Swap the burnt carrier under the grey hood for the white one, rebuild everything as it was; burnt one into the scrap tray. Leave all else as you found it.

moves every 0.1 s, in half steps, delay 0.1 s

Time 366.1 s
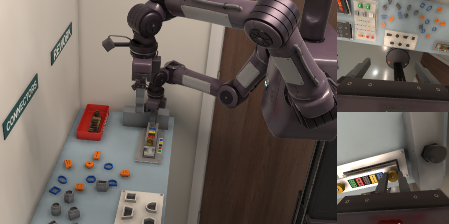C530 R505769685500600500524500597024e576709648 L492657532500600500502500600110e559584492

R502498499500594500500
R502498499500608500500
R502498499500608500500
R502498499500608500500
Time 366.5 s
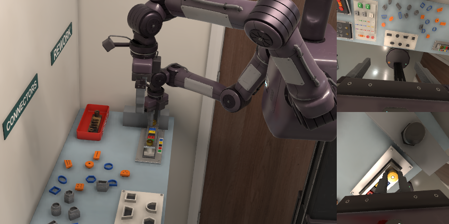C530 R505769684500600500579500561024e578711644 L492657532500600500502500600110e559584492

R503498501500608500500
R503498501500608500500
R503498501500610500500
R503498501500610500500
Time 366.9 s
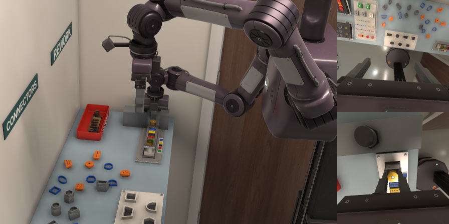C530 R505769684500600500596500472024e581713639 L492657532500600500502500600110e559584492

R503498501498608501500
R504498500498608501500
R504498500500608500500
R504498500500608500500
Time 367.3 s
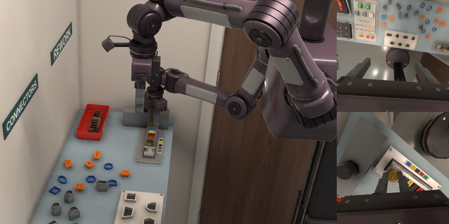C530 R505769685500600500544500410024e583714637 L492657532500600500502500600110e559584492

R504498500500610500500
R504498500500610500500
R504498500500608500500
R504498498500608500500
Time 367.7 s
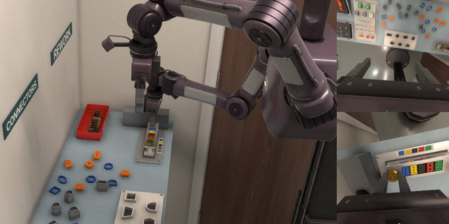C530 R505769685500600500472500404024e583714637 L492657532500600500502500600110e559584492

R506498498500608500500
R506498498500608500500
R504498498500610500500
R504498498500610500500
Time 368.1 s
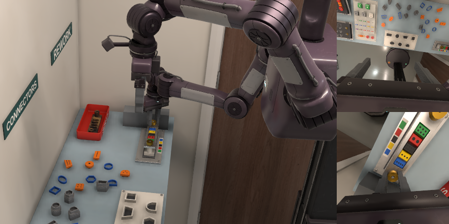C530 R505769685500600500410500457024e581713637 L492657532500600500502500600110e559584492

R504498498500608500500e465488504
R504498498500608500500
R503498497500608500500
R503498497500608500500
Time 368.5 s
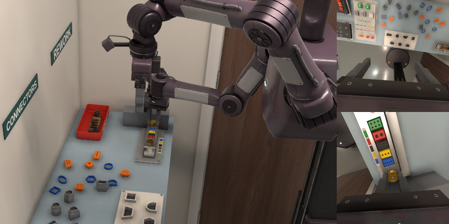C530 R505769685500600500407500538024e575711638 L492657532500600500502500600110e559584492

R503498497500608500500e472488497
R503498497500608500500e484492498
R501498497500610500500e488494497
R502498499500610500500e490496498
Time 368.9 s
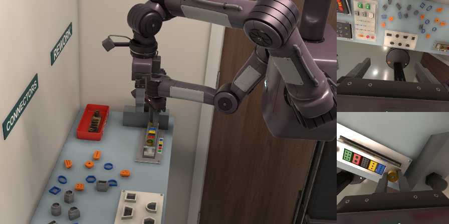C530 R505769685500600500466500594024e571709638 L492657532500600500502500600110e559584492

R502498499500602500500e493498499
R502498499500564500500
R502498499500524500500
hold
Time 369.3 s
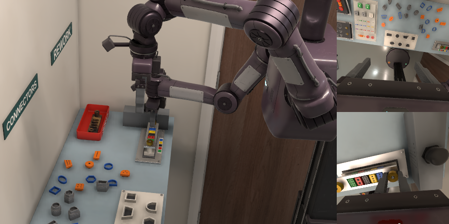C530 R505769685501600500522500598024e570709638 L492657532500600500502500600110e559584492

hold
R502498499501506502511
hold
hold
hold
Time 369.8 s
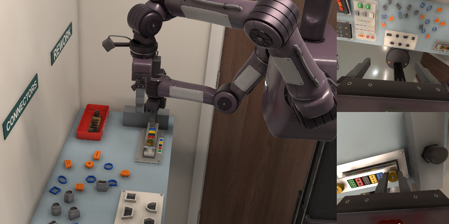C530 R505769685500600500523500597024e570709638 L492657532500600500502500600110e559584492

hold
hold
R504496498500500500500
hold
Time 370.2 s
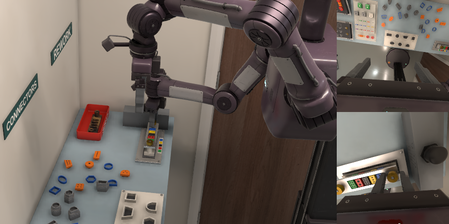C530 R505770685500600500525500597035e570709638 L492657532500600500502500600110e559584492

hold
hold
R501490497500480500500
R501482497500462500500
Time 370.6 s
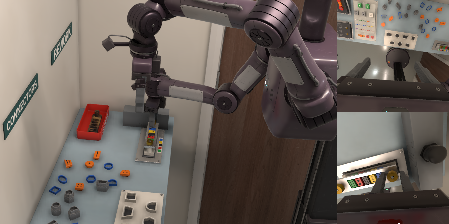C530 R505769685500600500523500597035e570709638 L492657532500600500502500600110e559584492

R504476498500472500500
R504470500500490500539
R501464506
R496458517
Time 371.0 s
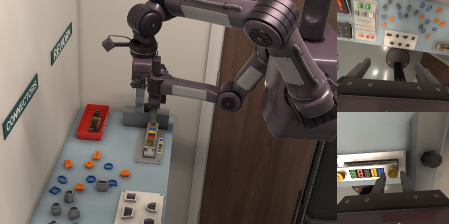C530 R505763685500600500506500600035e574709644 L492657532500600500502500600110e559584492

R488458538
R480462559
R478472570
R478482570
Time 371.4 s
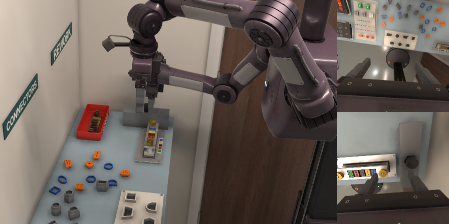C530 R501756695500600500506500600074e570705650 L492657532500600500502500600110e559584492

R481494558
R487500540
R495500519
hold
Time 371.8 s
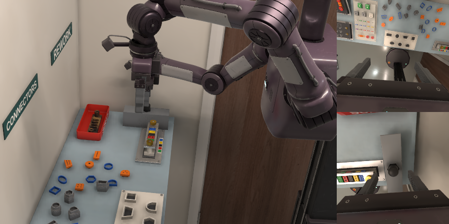C530 R497755708500600499506501600074e560697653 L492657532500600500502500600110e559584492

hold
hold
hold
hold
hold
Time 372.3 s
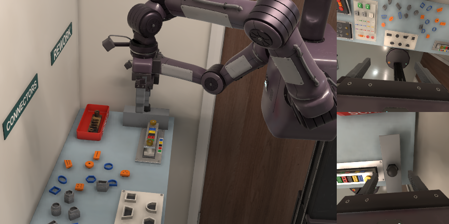C530 R497755707500600500506500600074e560698652 L492657532500600500502500600110e559584492

R503498497
hold
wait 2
R505520496
R505544496500502500500
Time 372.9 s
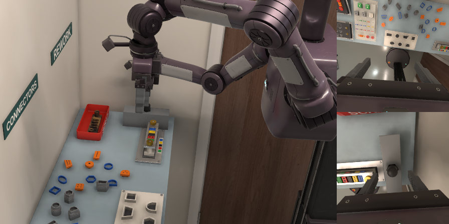C530 R497755707500600500506500600074e560698652 L492657532500600500502500600110e559584492

R504560494
R500564496
R503556497
R503538497501500502500
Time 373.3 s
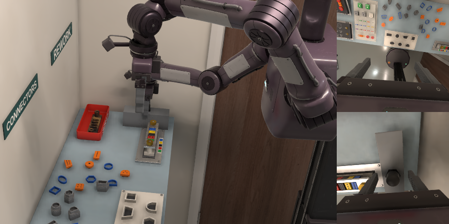C530 R498768707501600500507500600074e557697649 L492657532500600500502500600110e559584492

R504526498
R504516498
R504506498
hold
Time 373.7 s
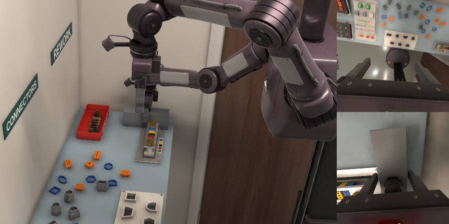C530 R498775707500600500507500600074e556696648 L492657532500600500502500600110e559584492

hold
R503496497500500500460
R503498497500500500460
R504498498500500500460
R504496498
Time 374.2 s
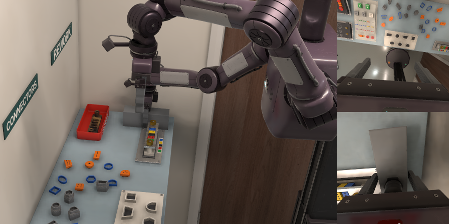C530 R497776707500600500507500600074e556696648 L492657532500600500502500600110e559584492

hold
R503496497500500500460
R503498497500500500460
R503498497500500500490
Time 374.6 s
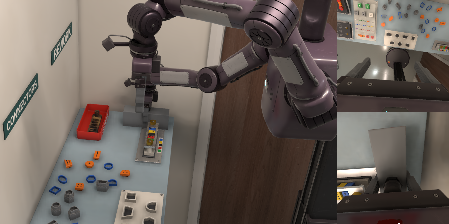C530 R497776707500600500507500600056e556696648 L492657532500600500502500600110e559584492

R503498497500500500490
R503498497500500500490
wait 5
R504480498
R504460498e507506501
R503444501
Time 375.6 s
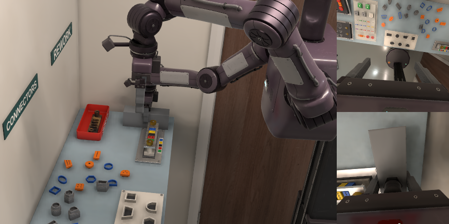C530 R498775707500600499507501600056e556696648 L492657532500600500502500600110e559584492

R506436498500498500500
R504442489500484500500
R505456481500468500500
R507462466500452500500
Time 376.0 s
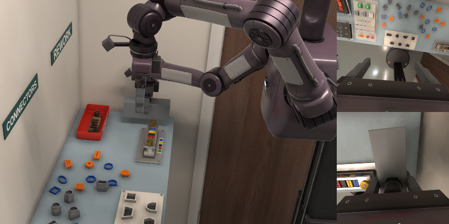C530 R498763706500600500502500600056e560699649 L492657532500600500502500600110e559584492

R511464450500440500500
R513472438500434500500
R513478434500434500500
R513484434500434500500
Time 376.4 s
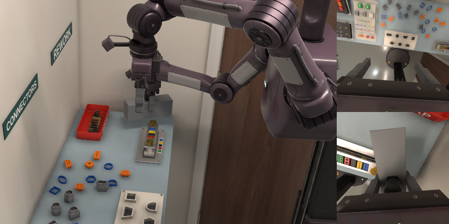C530 R499756696500600500460500591056e570705649 L492657532500600500502500600110e559584492

R511488434500434500500
R511492434500436500500
R512494432498436501500
R512498432498434501500
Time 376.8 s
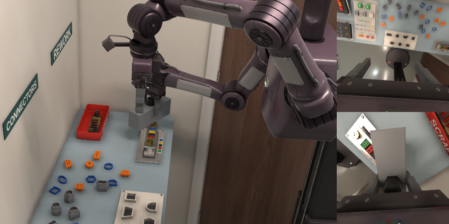C530 R501754682500600501420500560056e579711645 L492657532500600500502500600110e559584492

R511502434500436500500
R510504448500448500500
R508506462500462500500
R505504481500480500500
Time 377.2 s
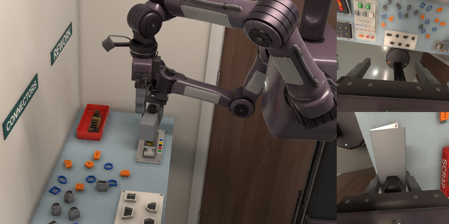C530 R503754668500600500401500517056e585714640 L492657532500600500502500600110e559584492

R504500494
hold
R502498499
R502500499
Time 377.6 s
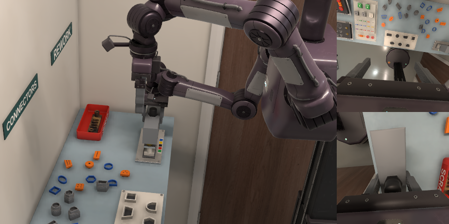C530 R504755666500600500400500508056e587715639 L492657532500600500502500600110e559584492

R502512499
R502528499
R502534499
R502532499
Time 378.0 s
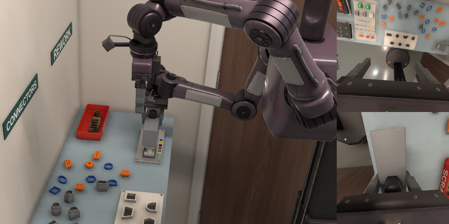C530 R503759666500600500400500508056e586715637 L492657532500600500502500600110e559584492

R502518499
hold
hold
R503526497
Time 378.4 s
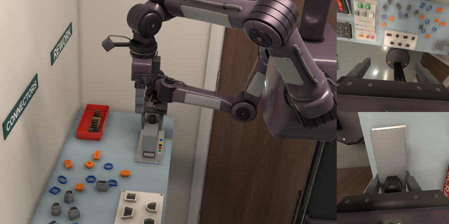C530 R503764666500600500400500508056e586715635 L492657532500600500502500600110e559584492

R503552497
R501542497
R502522499
R502516499
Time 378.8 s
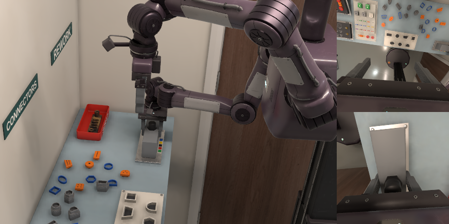C530 R503772666500600500400500508056e585715632 L492657532500600500502500600110e559584492

R504524498
R504532498
R502540499
hold
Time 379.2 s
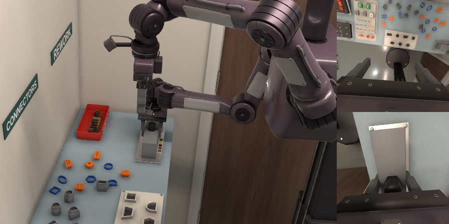C530 R503772666500600500400500508056e584715632 L493657531500600500502500600110e558584493

hold
hold
hold
R504510498
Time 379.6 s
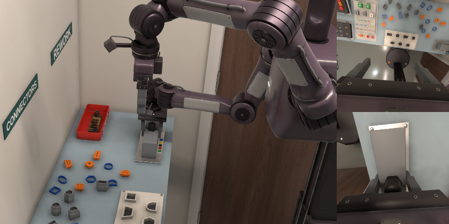C530 R503772666500600500400500508056e583715632 L493657531500600500502500600110e558584493

R504488498
hold
R502496499
R502504499
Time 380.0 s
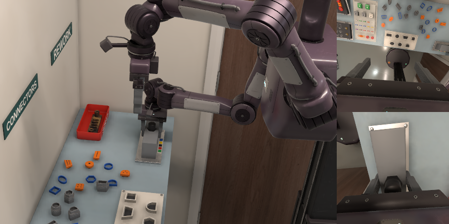C530 R503772666500600500400500508056e586716632 L491658533501600500502500600110e558584493

R502512499
R502520499
R502528499
R502538499
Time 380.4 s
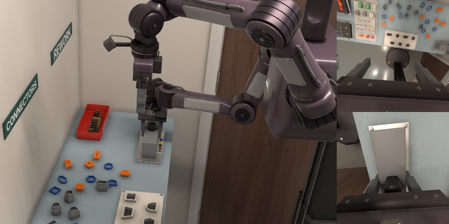C530 R503772666500600500400500508056e584715631 L493657532500600500502500600110e558584493

R502544499
R502546499
hold
hold
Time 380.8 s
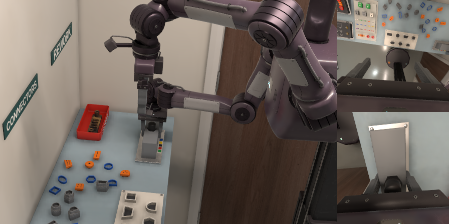C530 R503772666500600500400500508056e583714632 L494657531500600500502500600110e558584493

R504514498
R504488498
hold
R502496499
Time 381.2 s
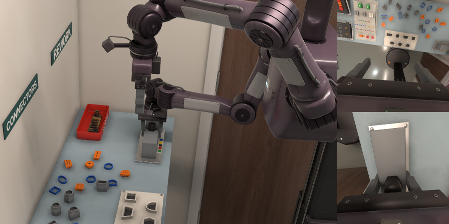C530 R503772666500600500400500508056e585716632 L491658532500600500502500600110e558584493

R502506499
R502514499
R502522499
R502532499
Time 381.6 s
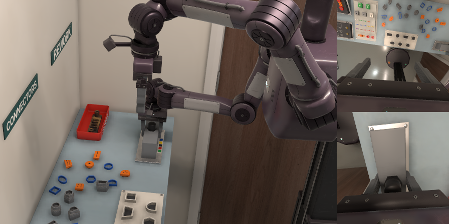C530 R503772666500600500400500508056e584715631 L493657532500600500502500600110e559584492

R502540499
R502548499
R502550499
hold
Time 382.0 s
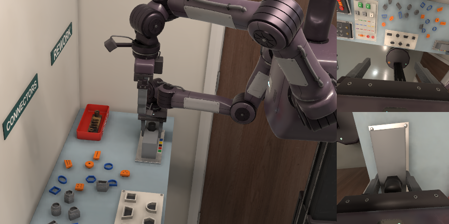C530 R503772666500600500400500508056e583714631 L494657531500600500502500600110e558584493

hold
hold
R504516498
R504488498
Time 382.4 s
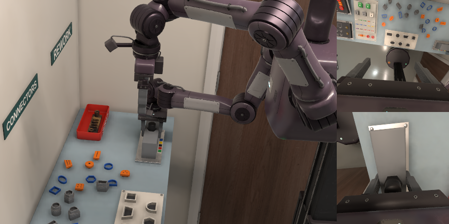C530 R503772666500600500400500508056e583715632 L494657531500600500502500600110e558584493

hold
R501496497
R502506499
R502514499
